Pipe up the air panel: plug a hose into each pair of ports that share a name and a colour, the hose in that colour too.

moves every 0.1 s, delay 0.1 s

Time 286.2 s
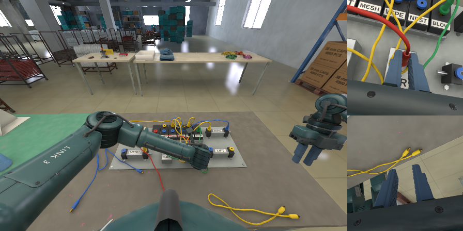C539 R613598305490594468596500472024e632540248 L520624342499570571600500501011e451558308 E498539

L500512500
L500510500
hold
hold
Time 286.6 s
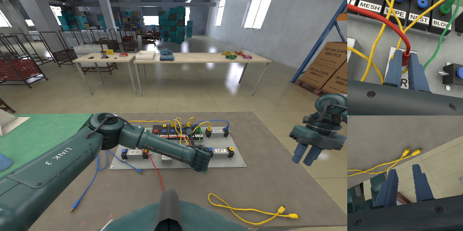C539 R613598305491594468596500472024e632540249 L520625342499569572600500501011e451559308 E498539

L500514500496501500500
L500519501
L499522501
L500524501
L500522501494500500500
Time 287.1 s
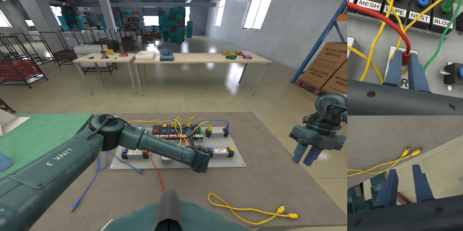C539 R613598305491594468596500472024e632540249 L520626343499568573600500501011e451560308 E498539

L500522501492500500500
L500522502489501500500
L500520502488501500500
L500513502493501500500
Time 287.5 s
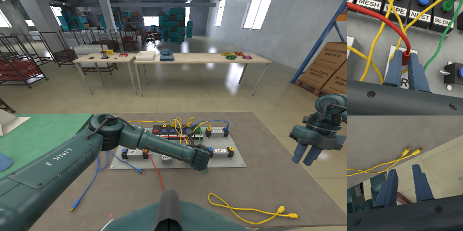C539 R613598305491594468596500472024e632540249 L520626343499572569600500501011e451559309 E498539

L500506501500501500500
L500501500502500500500
L500498501501500500500
L500497501
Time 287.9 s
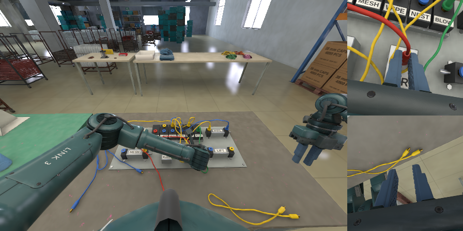C539 R613598304490594467596500472024e632540248 L519626341499571570600500501011e450559308 E498539

hold
hold
L500499500
L500501500502500500513
hold
